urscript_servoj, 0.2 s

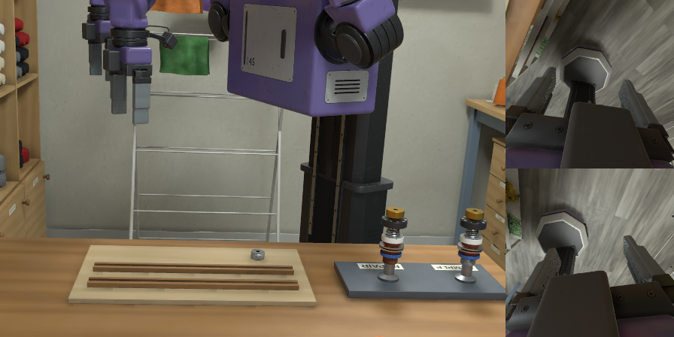R joints 170 -17 -24 131 41 -57 -25, 363 -339 218, 0 0 -100, 0 -100 0, 94. L joints 150 -5 33 103 0 -59 57, 449 31 192, 0 0 -100, 0 -100 0, 94. Torso joints 760. Base. Camera 934 1215 420, -53 -81 -25, -85 53 5
servoj([2.9594, -0.2891, -0.4238, 2.2889, 0.7191, -0.9958, -0.4329]) # right
rq_move(0) # right
servoj([2.6186, -0.0799, 0.5723, 1.7919, -0.0025, -1.0308, 0.9961]) # left
rq_move(0) # left
set_torso([0.760])
set_base([0.000, 0.000, 0.0000])

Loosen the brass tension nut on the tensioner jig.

servoj([2.9592, -0.2876, -0.4255, 2.2894, 0.7186, -0.9944, -0.4353]) # right
servoj([2.6188, -0.0816, 0.5731, 1.7910, -0.0020, -1.0316, 0.9975]) # left
set_base([0.000, 0.000, 0.1073])
